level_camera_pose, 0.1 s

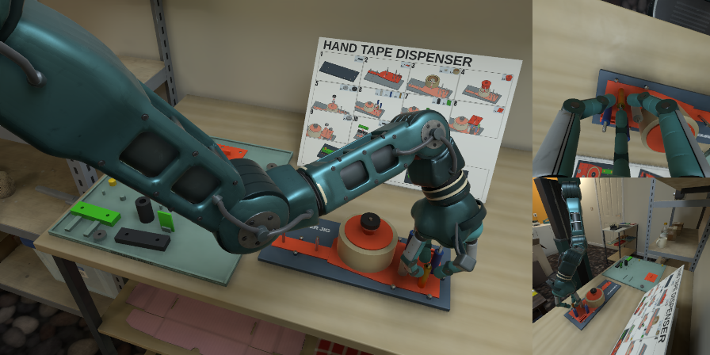R 262 546 439, 0 100 2, -82 -1 58, 21, tips 0 -19 152, 16 9 152, -16 9 152. Base. Camera 614, -1 63 78, 100 1 0
R566637360500600502418499558021t500500500i500500500m500500500 B500500500

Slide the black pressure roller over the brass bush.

R564631360500600502418499557041t500489500i509505500m491505500
